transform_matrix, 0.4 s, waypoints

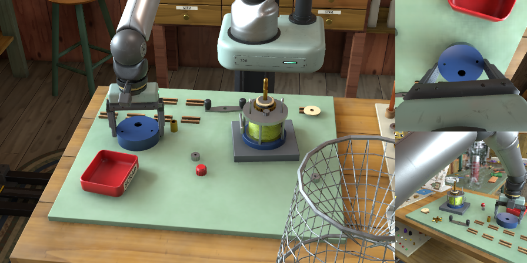R 600 -242 38, 0 0 -100, 15 -99 0, 102. Base. Camera 1685 81 855, -79 -13 -59, -14 99 -3
matrix: 0.989 0.145 0.002 0.600 0.145 -0.989 0.000 -0.242 0.002 0.001 -1.000 0.038; gripper: 0.102
base: 0.000 0.000 0.000

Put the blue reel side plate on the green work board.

matrix: 0.989 0.145 0.002 0.600 0.145 -0.989 0.000 -0.242 0.002 0.000 -1.000 0.038; gripper: 0.110
